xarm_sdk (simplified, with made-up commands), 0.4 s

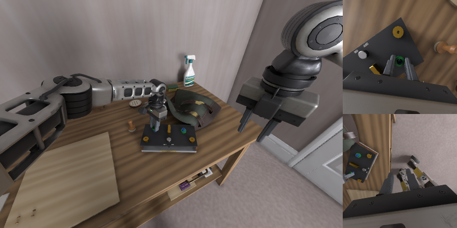R 348 -168 1085, 0 0 -100, -63 -78 0, 34. L 542 139 868, -14 11 -98, 64 77 0, 25. Base. Head 6 40. Camera 125 9 1314, 76 8 -64, 10 -99 0
right.set_servo_cartesian([347.6, -168.4, 1085.4, 180.0, -0.2, -38.9])
right.set_gripper_position(264)
left.set_servo_cartesian([542.3, 138.9, 868.5, -179.9, -10.2, 140.1])
left.set_gripper_position(196)
base.move(0.0, 0.0, 0.0)
head.move(6.0, 40.0)

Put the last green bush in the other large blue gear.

right.set_servo_cartesian([347.3, -168.4, 1085.3, 180.0, -0.2, -38.9])
left.set_servo_cartesian([542.2, 138.9, 863.5, -179.9, -10.2, 140.1])
left.set_gripper_position(158)
base.move(-0.2, 0.0, 0.0)
